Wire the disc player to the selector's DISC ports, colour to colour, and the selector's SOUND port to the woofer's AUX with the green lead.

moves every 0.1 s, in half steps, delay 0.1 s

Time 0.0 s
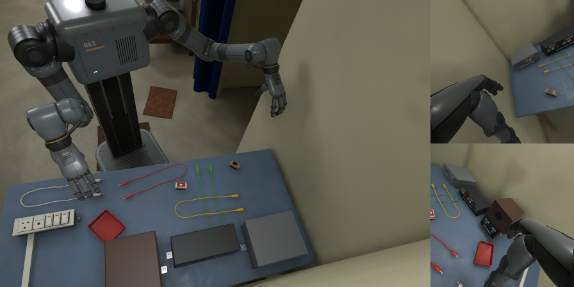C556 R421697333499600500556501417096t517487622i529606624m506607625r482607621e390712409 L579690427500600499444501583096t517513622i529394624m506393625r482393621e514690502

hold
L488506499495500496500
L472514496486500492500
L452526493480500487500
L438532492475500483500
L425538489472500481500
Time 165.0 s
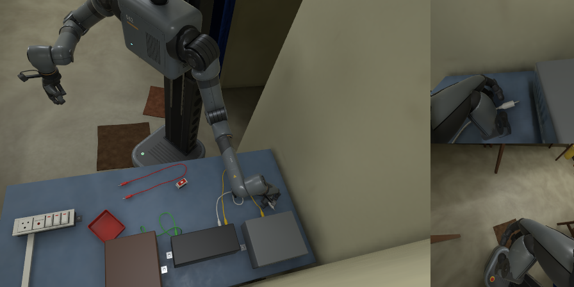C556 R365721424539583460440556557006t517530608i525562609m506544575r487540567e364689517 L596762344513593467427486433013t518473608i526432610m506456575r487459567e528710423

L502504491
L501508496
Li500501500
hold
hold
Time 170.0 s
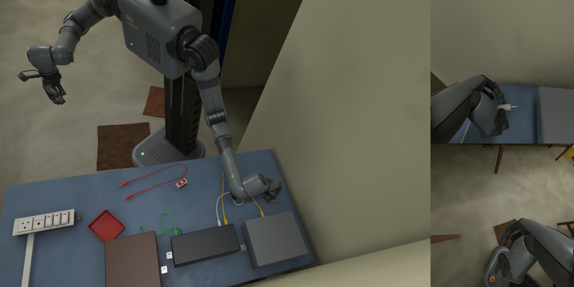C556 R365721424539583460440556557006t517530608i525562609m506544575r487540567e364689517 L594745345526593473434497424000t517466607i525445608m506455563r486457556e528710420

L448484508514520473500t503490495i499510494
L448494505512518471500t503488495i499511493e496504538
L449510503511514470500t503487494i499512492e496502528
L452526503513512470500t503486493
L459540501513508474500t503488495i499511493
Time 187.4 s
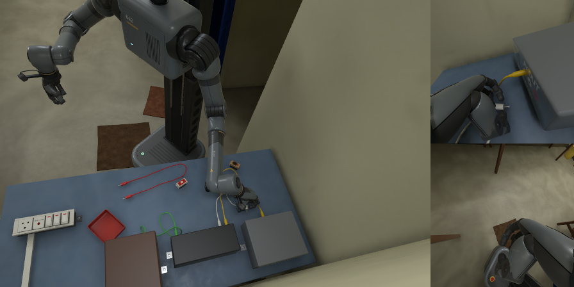C556 R365721424539583460440556557006t517530608i525562609m506544575r487540567e364689517 L570762336505593464413487452010t517471607i526434608m506456575r487460568e528710430

L499500512i500499501r500500499
L499504512e506498512
L497508510i500501500e511496511
hold
hold
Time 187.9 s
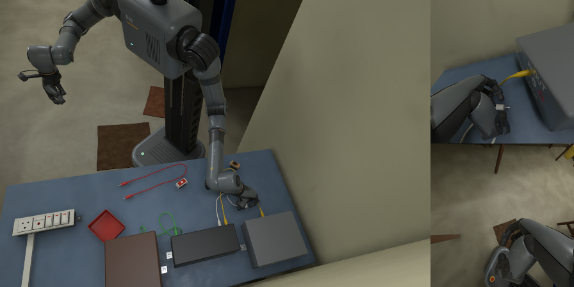C556 R365721424539583460440556557006t517530608i525562609m506544575r487540567e364689517 L569762338505593464413487453010t517471607i526434609m506456575r487460567e530710432

Li500500501
Li500500501
L500506503t500502500i500499501
L499504507502504501500r500500499
L499500512502508501500i500498501
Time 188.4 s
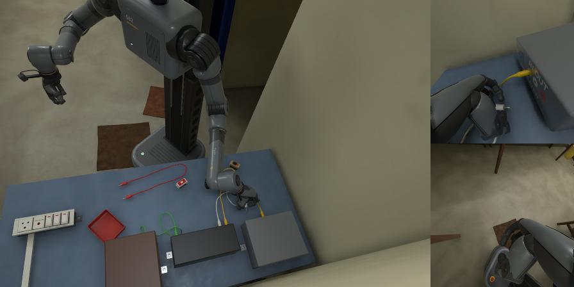C556 R365721424539583460440556557006t517530608i525562609m506544575r487540567e364689517 L570762339505593464413487453009t517471607i526435609m506456575r487460567e530710433

L502500514500512500500e515492527
L503500512499512502500e522490527
L503500512499512502500e524488524
L501502511500510500500e523488523
L499504507500506500500
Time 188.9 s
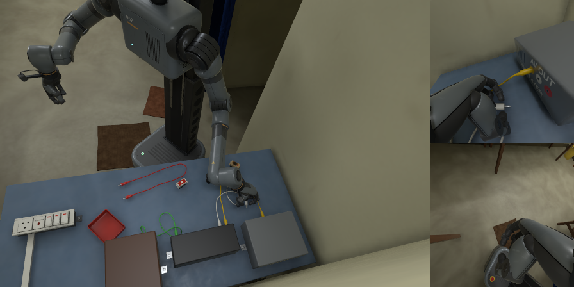C556 R365721424539583460440556557006t517530608i525562609m506544575r487540567e364689517 L569762342501593464409487461011t517473607i526434609m506456575r487460566e534708438

L500508503
hold
hold
Lr500500501
L499502502509502502500
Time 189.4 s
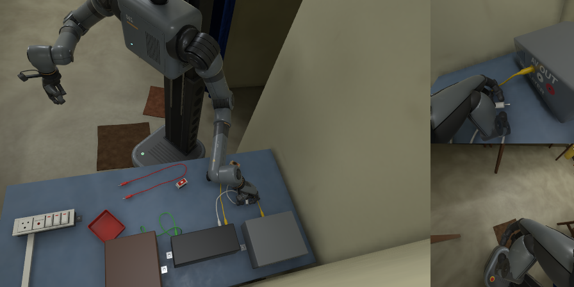C556 R365721425539583460440556557006t517530608i525562609m506544575r487540567e364689517 L569762342501593464408487464011t517473607i526435609m506456575r487460566e536707440

L499496502522504502500
L501492498530502501500i500498500
L501490496533500500500
L500492497536500500500i500500499
L498494499536500500500i500501500
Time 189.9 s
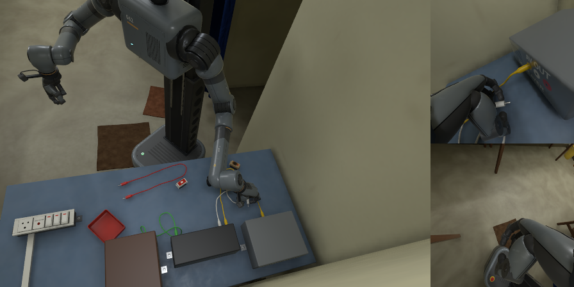C556 R365721424539583460440556557006t517530608i525562609m506544575r487540567e364689517 L569762343500599483407494464012t517473607i526433609m506456575r487460567e537707432

L502494504528500499500
L504496511518500499500i500501500
L505500517510500500500
L505500517
L504502514
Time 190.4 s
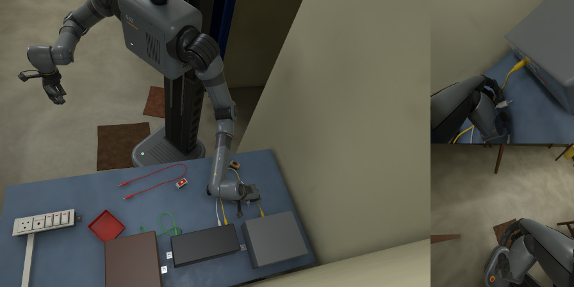C556 R365721424539583460440556557006t517530608i525562609m506544575r487540567e364689517 L570761346500600505407502464012t517473607i526434609m506456575r487460567e538706424

L503502510
hold
hold
L500502500
hold
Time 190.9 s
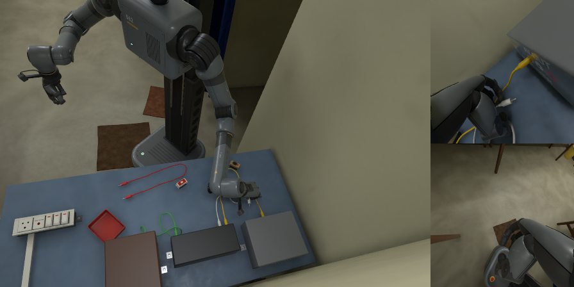C556 R365721424539583460440556557006t517530608i525562609m506544575r487540567e364689517 L571761348500600505407502464012t517473607i526434609m506456575r487460567e538706426

hold
hold
hold
L500502500487498500500t501498500i500502500e504500521
L500504503472498501500t501499500i500501500r500500499
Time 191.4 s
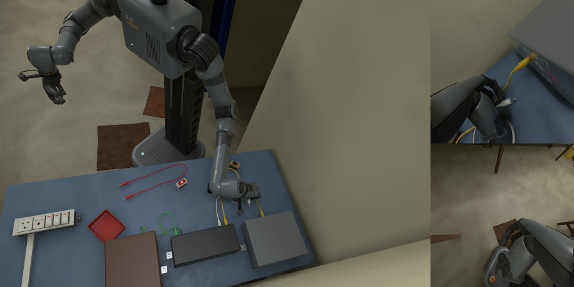C556 R365721424539583460440556557006t517530608i525562609m506544575r487540567e364689517 L571761348500600505407502464012t517473607i526434609m506456575r487460567e538706426

L500504503463498502500t501495498i500504498m500500498r500500498
L500504503462496500500t501496499m500500497r500500497
L500506503463496499500t500496499i500504499r500500497
L502508501466498498500t500497500m500500497r500500497
L502508501477498500500t500497499i500503499m500500497r500500497e502494532
